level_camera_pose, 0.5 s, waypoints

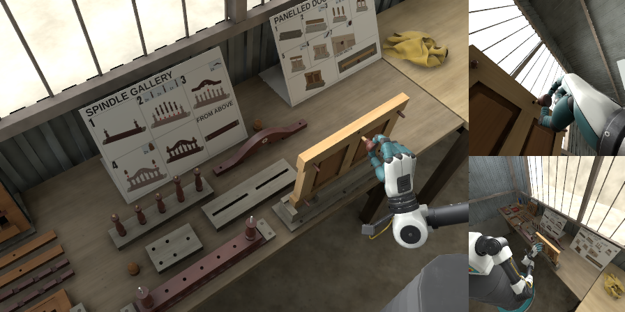R 321 787 595, -34 0 94, 0 -100 0, 11, tips 17 28 107, 18 63 108, 7 45 63, -10 43 56, -22 42 51. Base. Camera 1051, 0 82 58, 100 0 0
R580697399466500594500400500011t500500500i500500500m500500500r500500500l500500500 B500500500

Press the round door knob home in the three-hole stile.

R579697401467500594500400500000t500511494i504482489r500499500
